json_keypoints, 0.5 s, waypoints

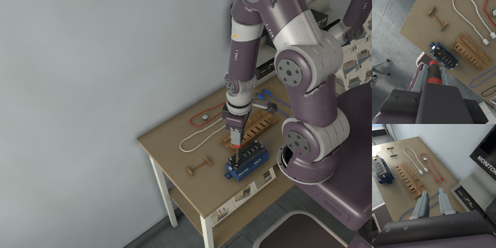R 408 -192 218, 52 53 -67, 84 -45 29, 26. L 288 189 215, 1 0 -100, 50 -87 0, 30. Base. Camera -156 618 940, 60 -34 -73, -59 -80 -11
{"right": {"points": [346.4, -254.9, 299.1, 389.0, -181.2, 211.4, 427.9, -202.0, 224.9]}, "left": {"points": [287.4, 188.7, 334.7, 300.9, 167.3, 214.8, 275.6, 211.0, 214.7]}, "base": [0.0, 0.0, 0.000]}

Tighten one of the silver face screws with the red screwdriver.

{"right": {"points": [347.2, -255.5, 299.3, 388.8, -181.2, 211.6, 427.9, -201.9, 224.8]}, "left": {"points": [285.9, 190.2, 334.7, 280.4, 182.4, 214.7, 293.0, 198.2, 214.8]}, "base": [0.5, 0.4, 0.000]}
